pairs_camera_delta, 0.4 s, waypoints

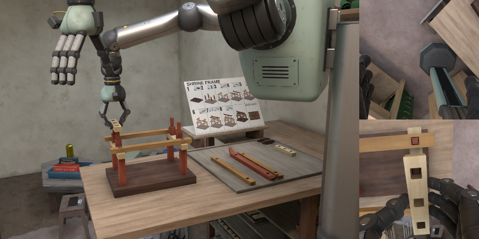R -243 13 1247, 1 97 24, -94 10 -33, 21, tips 0 -20 145, 23 18 147, 0 18 146, -23 18 147. L -208 -105 753, 3 97 24, 48 -23 85, 126, tips 0 76 145, 23 -74 147, 0 -74 147, -23 -74 147. Base. Camera 559, -3 -97 -24

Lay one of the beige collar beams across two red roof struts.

R: position x=+0 y=+9 z=+2 rotation rx=+0.1 ry=+0.8 rz=+0.2 grip=-15 thumb thumb_x=+0 thumb_y=+15 thumb_z=-6 index index_x=+0 index_y=-10 index_z=-3 middle middle_x=+0 middle_y=-8 middle_z=-2 ring ring_x=+0 ring_y=-10 ring_z=-3 | L: position x=+0 y=+0 z=+0 rotation rx=+0.0 ry=+0.0 rz=+0.1 | base forward=+0 left=+0 turn_left=+0.0
